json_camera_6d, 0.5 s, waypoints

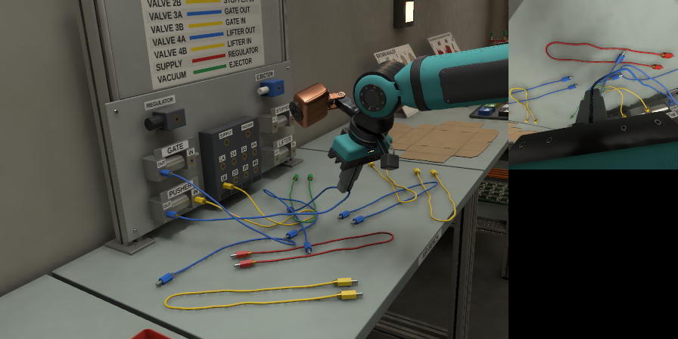R 182 31 968, -18 75 64, -84 23 -50, 3. Camera 472, -7 -95 -31
{"arm": {"position": [0.182, 0.031, 0.968], "rotation": [0.517, 0.626, -0.584, -0.837, 0.228, -0.497], "gripper": 0.003}}

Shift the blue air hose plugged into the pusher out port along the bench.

{"arm": {"position": [0.171, -0.025, 0.957], "rotation": [0.600, 0.568, -0.564, -0.777, 0.246, -0.579], "gripper": 0.000}}
